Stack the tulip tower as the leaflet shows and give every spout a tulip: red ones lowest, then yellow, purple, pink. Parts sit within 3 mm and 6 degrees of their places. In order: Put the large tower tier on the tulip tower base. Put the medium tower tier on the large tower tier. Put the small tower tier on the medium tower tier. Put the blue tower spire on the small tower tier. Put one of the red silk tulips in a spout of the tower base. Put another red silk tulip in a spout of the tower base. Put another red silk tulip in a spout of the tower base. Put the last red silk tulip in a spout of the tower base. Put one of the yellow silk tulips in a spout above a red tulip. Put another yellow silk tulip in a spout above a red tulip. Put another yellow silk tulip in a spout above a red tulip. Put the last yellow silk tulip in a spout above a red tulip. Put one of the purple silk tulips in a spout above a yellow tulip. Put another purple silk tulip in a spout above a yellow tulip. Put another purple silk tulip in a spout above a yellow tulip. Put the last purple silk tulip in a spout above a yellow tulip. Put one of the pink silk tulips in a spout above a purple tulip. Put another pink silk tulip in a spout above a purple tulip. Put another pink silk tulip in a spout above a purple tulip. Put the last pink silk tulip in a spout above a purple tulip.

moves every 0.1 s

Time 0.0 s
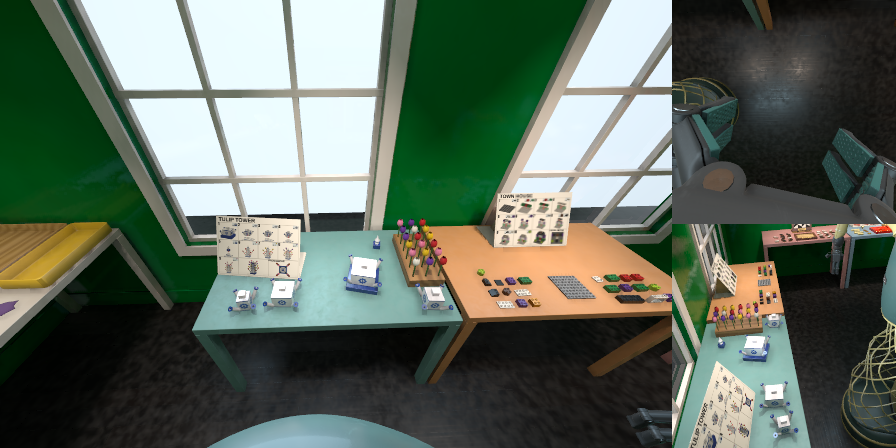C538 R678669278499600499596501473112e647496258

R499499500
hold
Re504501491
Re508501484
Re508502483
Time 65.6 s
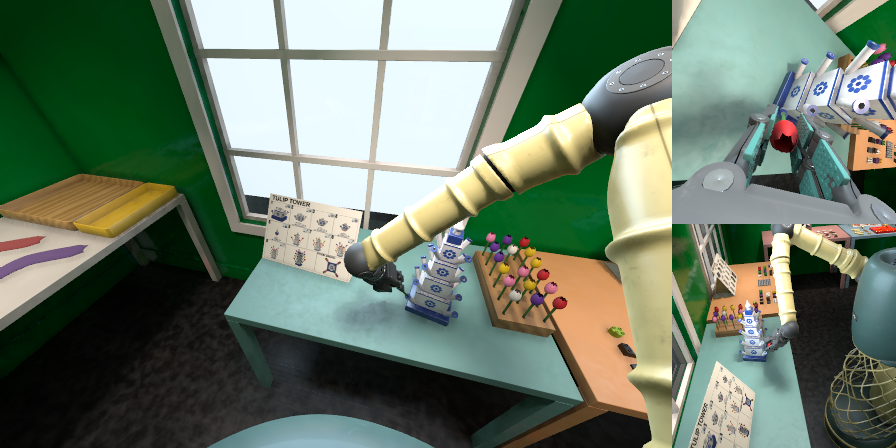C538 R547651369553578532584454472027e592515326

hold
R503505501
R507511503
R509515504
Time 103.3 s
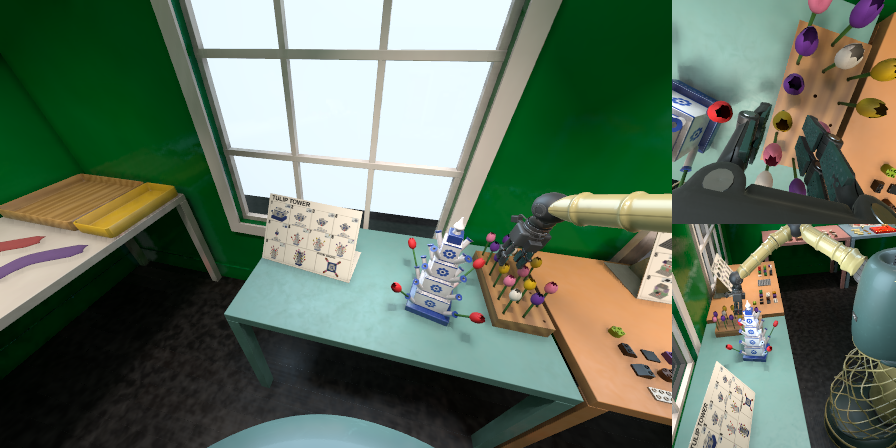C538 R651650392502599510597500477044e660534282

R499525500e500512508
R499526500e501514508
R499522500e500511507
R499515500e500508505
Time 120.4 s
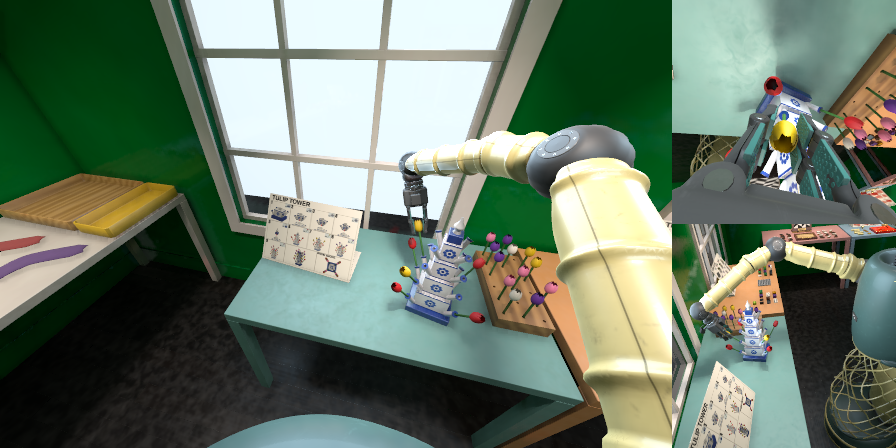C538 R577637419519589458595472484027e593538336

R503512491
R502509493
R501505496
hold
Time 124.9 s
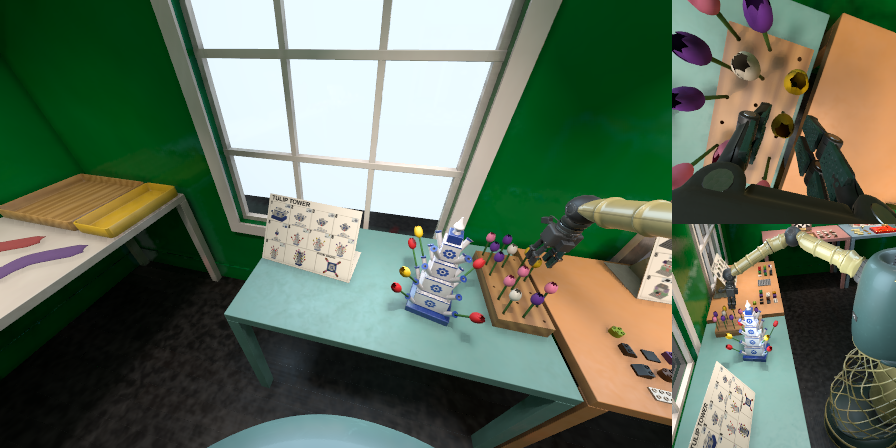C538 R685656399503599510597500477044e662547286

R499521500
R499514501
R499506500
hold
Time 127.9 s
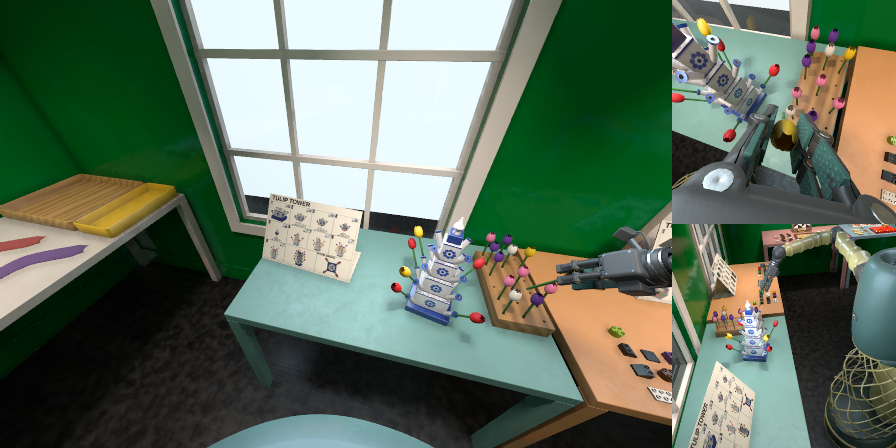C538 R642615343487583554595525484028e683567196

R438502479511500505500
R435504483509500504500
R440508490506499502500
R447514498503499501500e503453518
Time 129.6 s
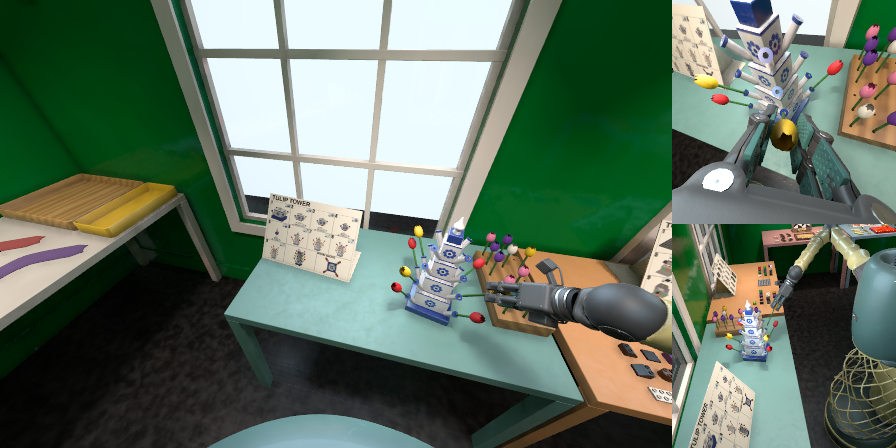C538 R604628341483574566594532488028e682554210

R498513507
R498511506
R498506503
hold
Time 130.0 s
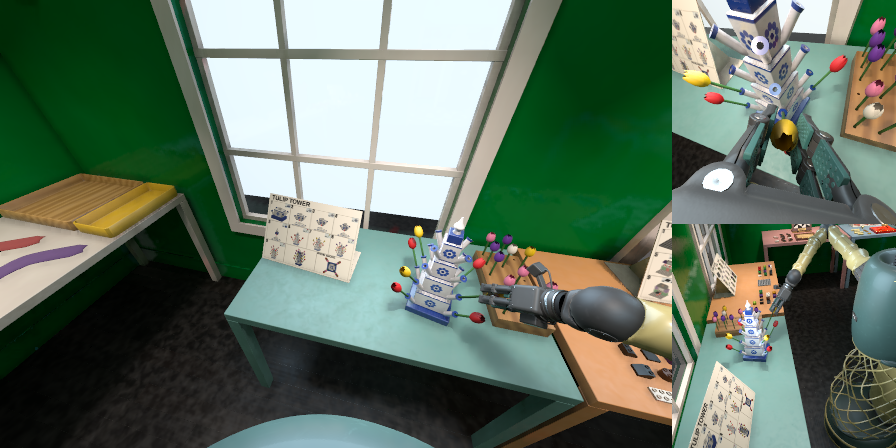C538 R603633343483574566594532488028e682552215

R499499500
hold
R499501501
R498506504
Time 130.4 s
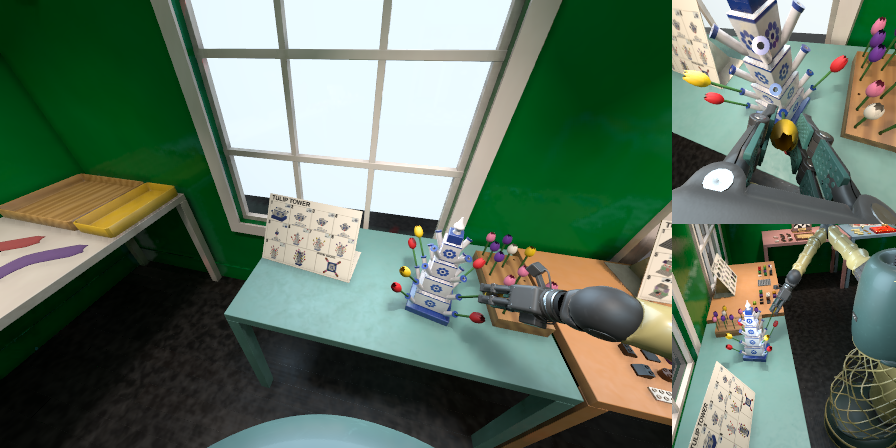C538 R603633343483573566594532488028e682551215

R497511507
R496515510
R496515511
R496512509
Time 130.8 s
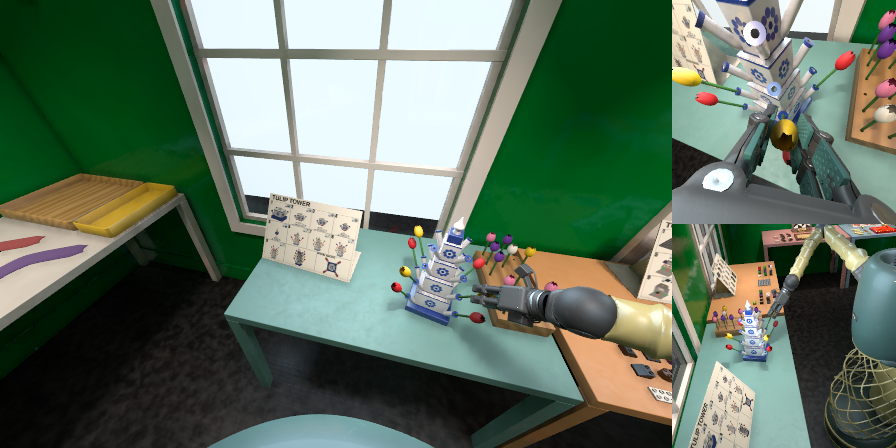C538 R602639348483574566594532488028e682550223

R497509506
hold
R499501500500500501500
hold
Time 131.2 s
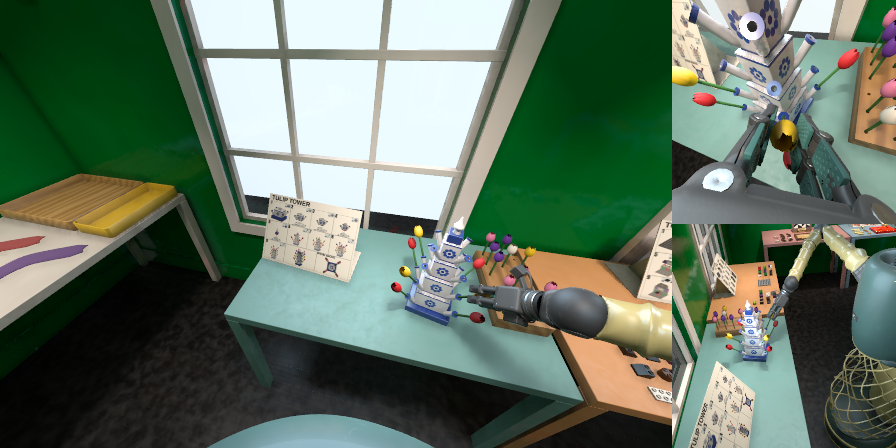C538 R601641349483573566594533488028e682550226

hold
R500500501500500500516
hold
hold
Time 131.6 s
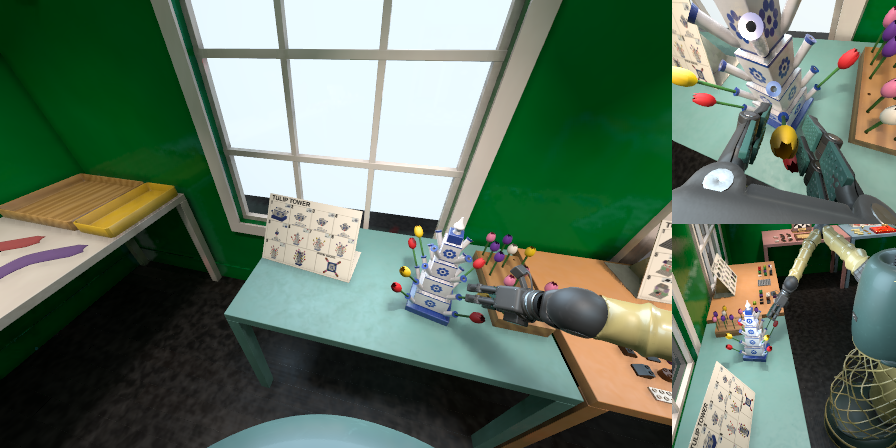C538 R601641349483573566594533488044e682550226

R499500500
R500498498
R502490493
R505480488
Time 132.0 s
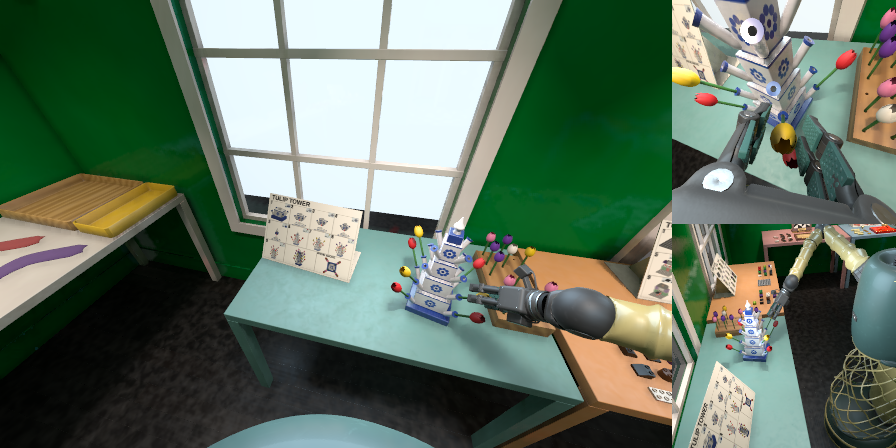C538 R602638347483573566594533488044e682550223

R509471485e503515462
R515467486e503525456
R529467499498500499500e501518467
R543469514495500498500e499502485
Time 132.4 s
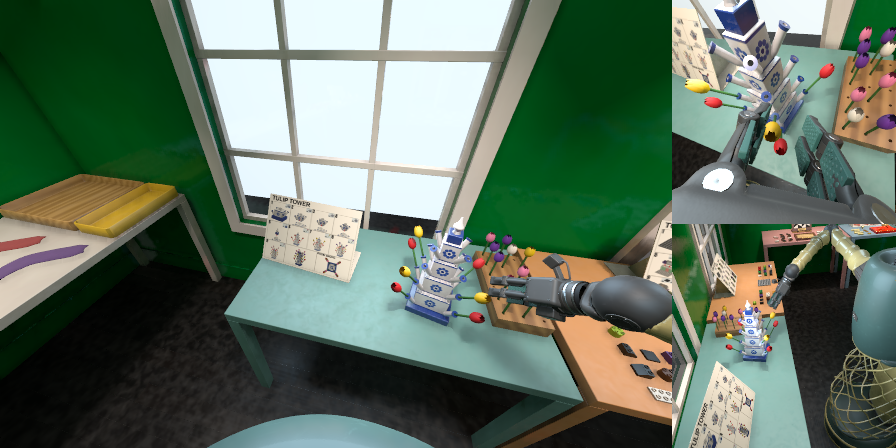C538 R612625344483575564594532487044e683558208

R550475529492500497500
R552483538490500496500
R551491544488500495500
R549497547488501495500e487455554
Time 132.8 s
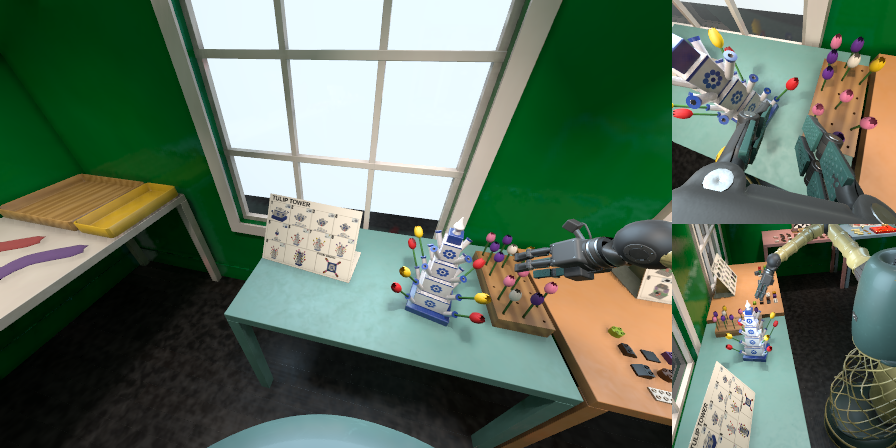C538 R631619358486583553595526484044e680543217

R548501548488501495500e486466559
R547505548488500495500e485475561
R547507549488500495500e483482565
R546510549488501494500e482491565
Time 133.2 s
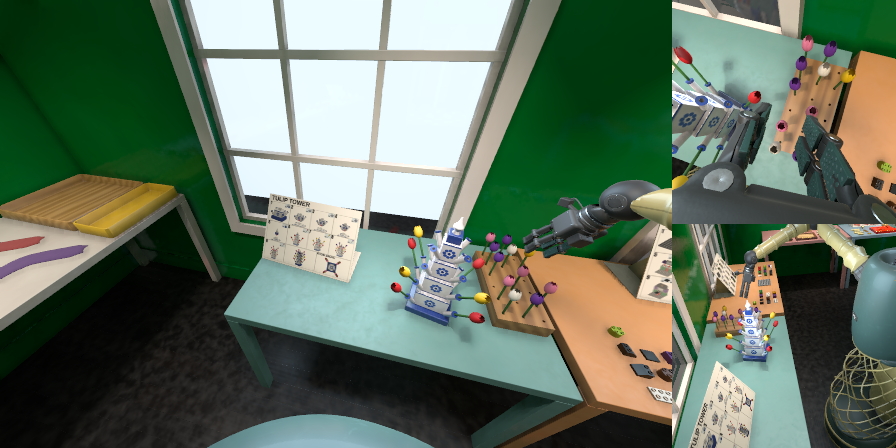C538 R654622381492593535597516480044e674532243

R546512548488501494500e480498567
R547515547488501494500e478505568
R547518545489501494500e477514568
R546522543490501495500e474520568
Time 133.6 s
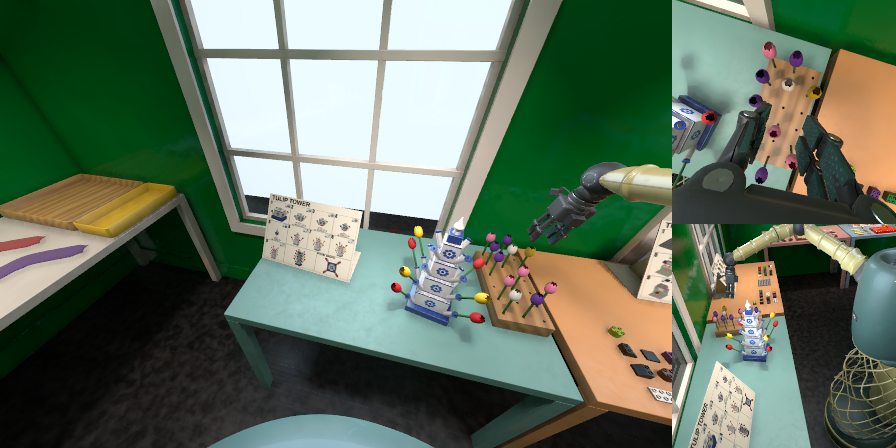C538 R674628401499598517597505477044e665534273

R543527538492500496500e474526563
R537531533495500496500e478533554
R525534521
R513534510499501497500
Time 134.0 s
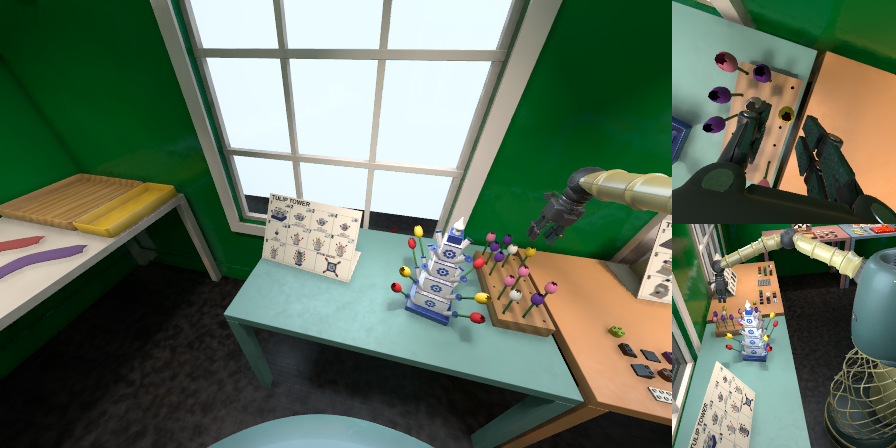C538 R687640412501599510597502478044e655547295

R506527502500501498500
R501518500
R500509499
hold
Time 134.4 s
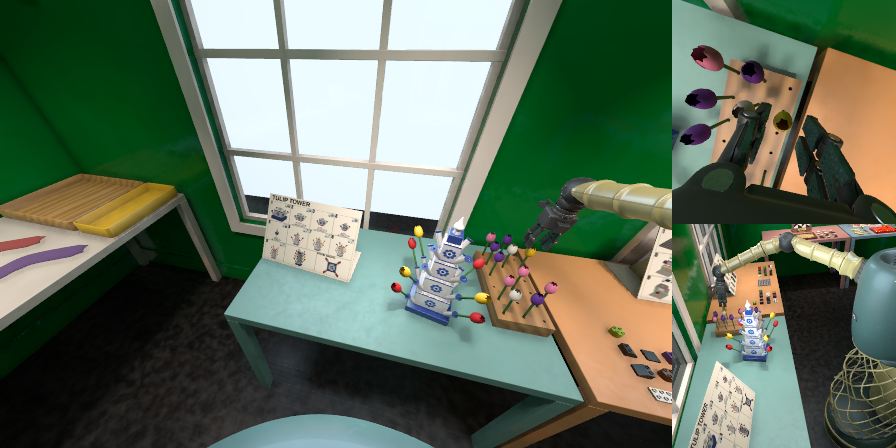C538 R688649413502599510597500477044e654552298

hold
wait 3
R500500499
hold
hold
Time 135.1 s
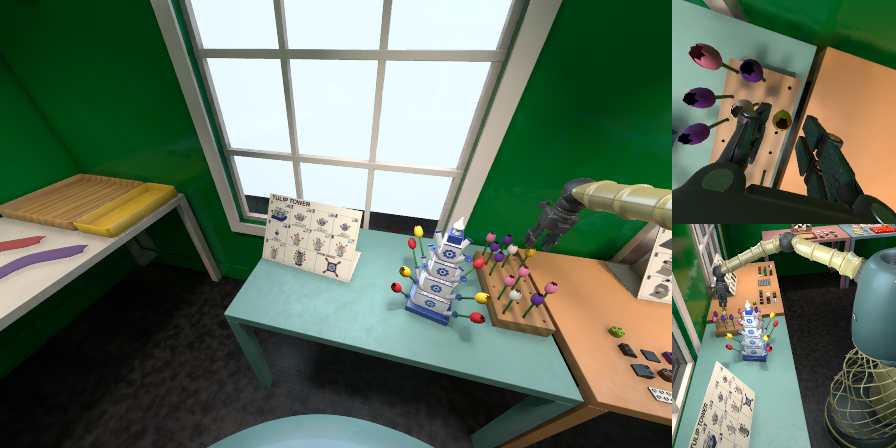C538 R688649413502599510597500477044e655552298

hold
R499508500
R499518499
R499525499
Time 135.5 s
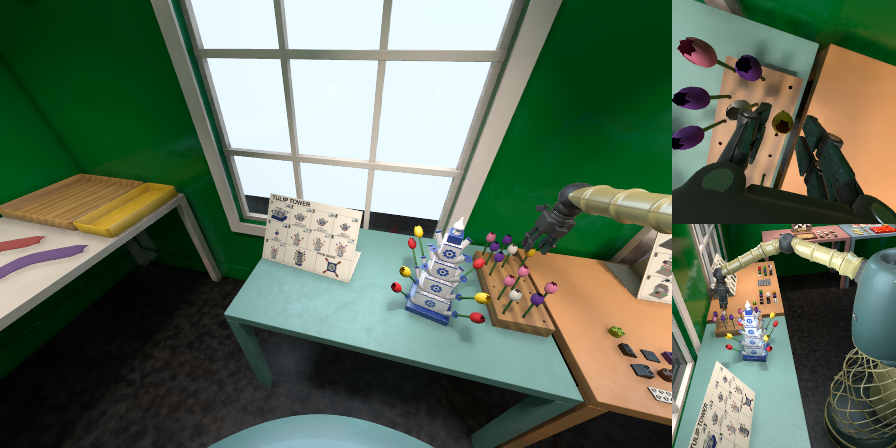C538 R688653413502599510597500477044e655554299

R499526500e501516504
R499521500
R499515500
R499506500
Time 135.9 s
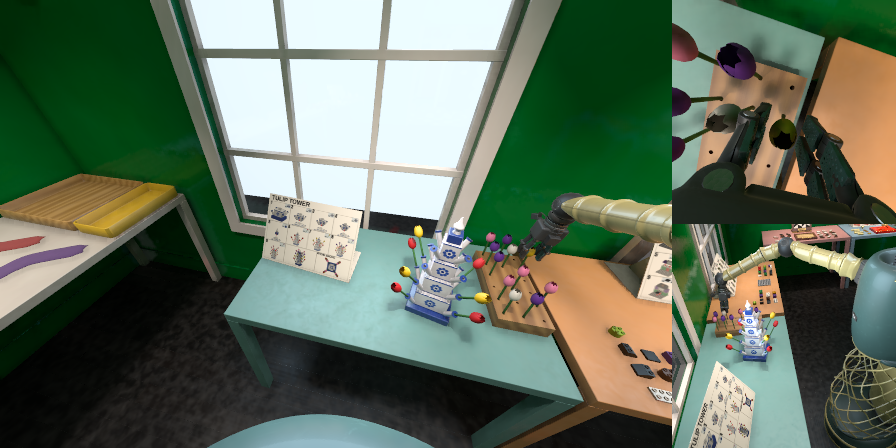C538 R688662413502599510597500477044e654559300

hold
hold
R500499500500500500481
hold
hold
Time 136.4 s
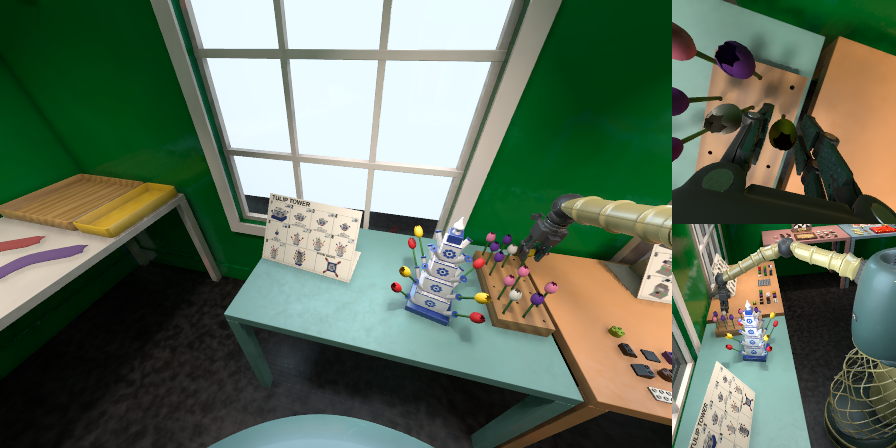C538 R688662413502599510597500477037e655560300

hold
hold
hold
R499488500
R499475499
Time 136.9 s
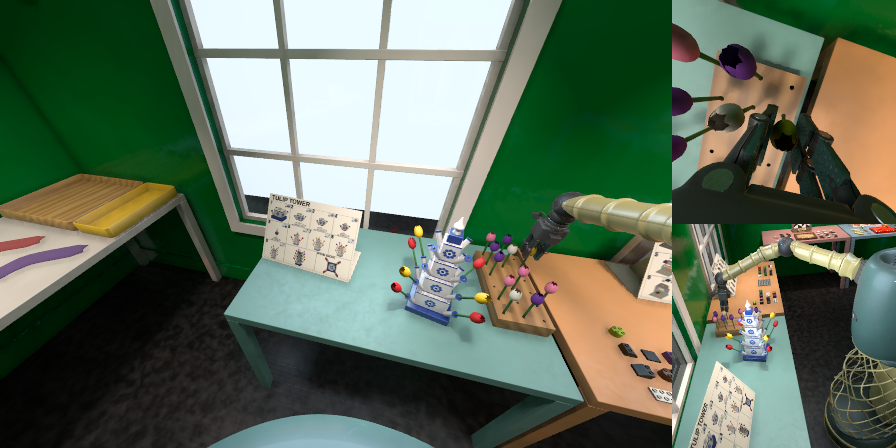C538 R688659413502599510597500477028e654559300

R499463499
R497457499e502479491
R492449496499500503500e503476487
R485443491498500507500e504474484
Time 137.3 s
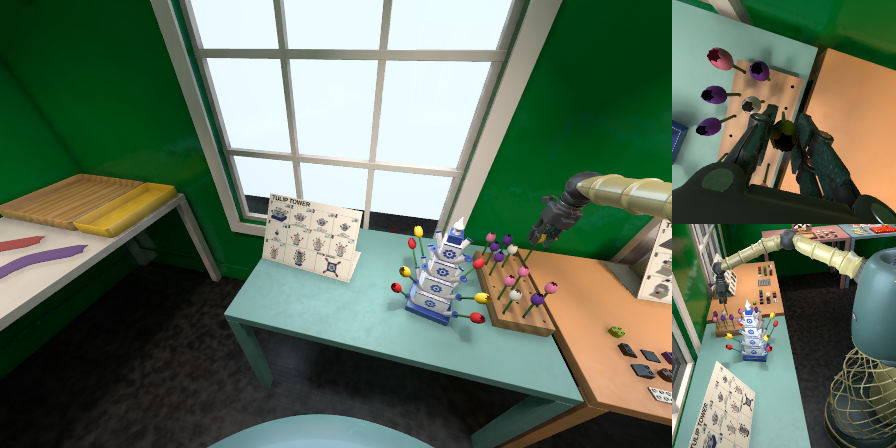C538 R687643412501599510597501477028e656549295

R474441486496500513500e505478484
R464445482495501518500
R452455482494501522500
R444467483493501523500
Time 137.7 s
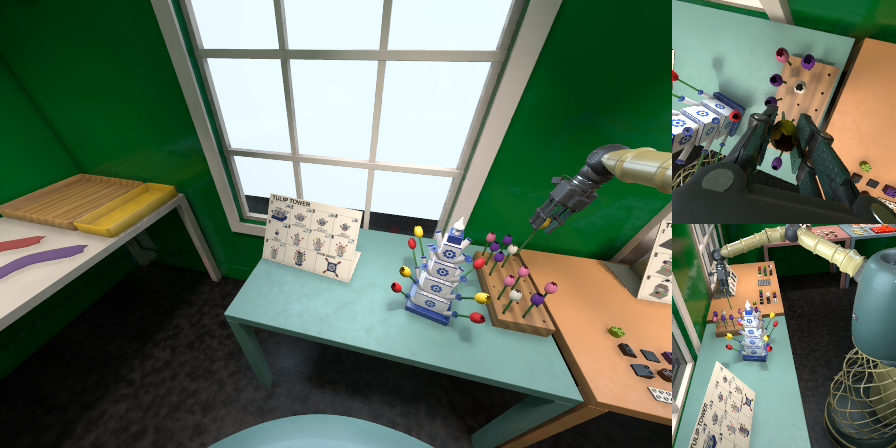C538 R669619404474596504593526474028e658540288

R437482486493500523500e506503493
R435496489494500522500e507511495
R440510491495500518500e506513498
R450518492496500513500e505513499
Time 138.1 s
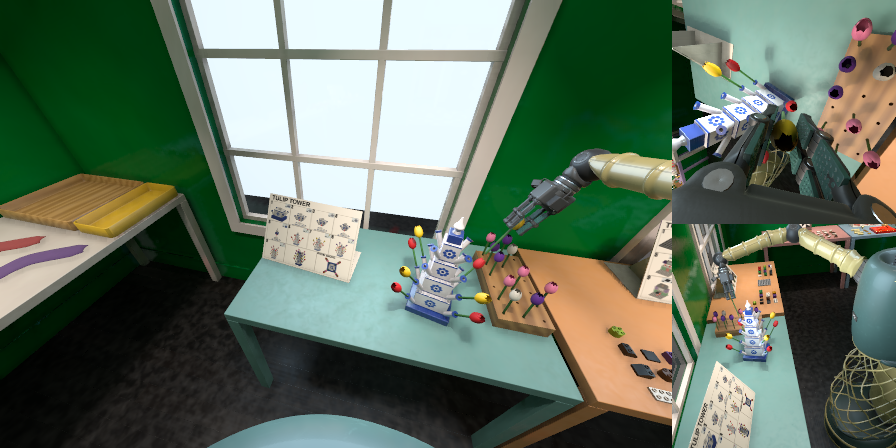C538 R644619400449586497583548471028e661542285

R463521494
R475520495499501503500
R485515496
R492510497500500501500
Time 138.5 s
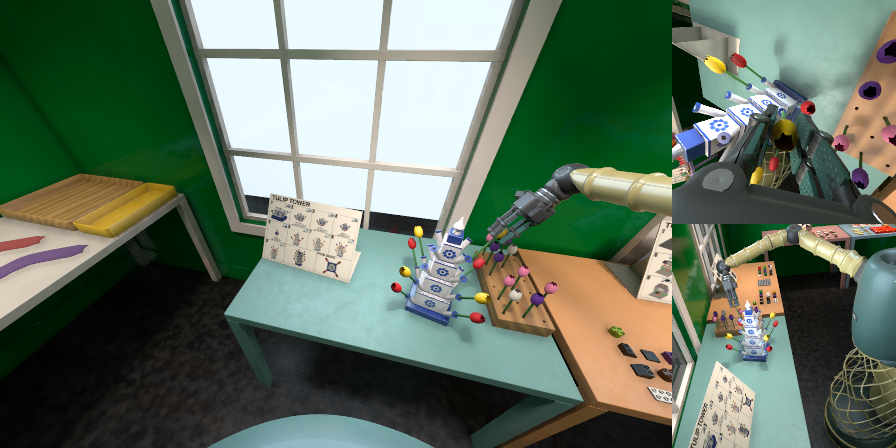C538 R635626398446584496581551470028e662545285

R495506498
R497504499
R498502500
hold
